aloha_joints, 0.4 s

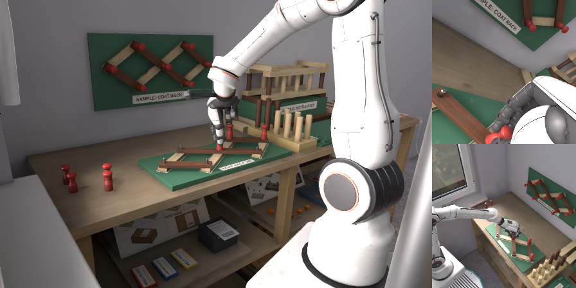R joints 17 7 116 -60 35 54, 591 -246 83, -4 -16 -99, 73 -68 8, 8, tips 22 50 177, 34 78 178, 9 80 179, -15 61 79, -31 59 72. Torso joints 371. Base. Camera -71 601 444, 59 -74 -34, -77 -63 3
[0.295, 0.125, 2.030, -1.054, 0.608, 0.947, 0.06, 0.022, 0.050, 0.177, 0.034, 0.078, 0.178, 0.009, 0.080, 0.179, -0.015, 0.061, 0.079, -0.031, 0.059, 0.072, 0.371, 0.000, 0.000, 0.000]

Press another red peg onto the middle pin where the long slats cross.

[0.293, 0.109, 2.014, -1.020, 0.634, 0.893, 0.27, 0.021, 0.038, 0.176, 0.034, 0.095, 0.178, 0.009, 0.095, 0.178, -0.014, 0.057, 0.089, -0.030, 0.056, 0.081, 0.371, 0.000, 0.000, 0.000]
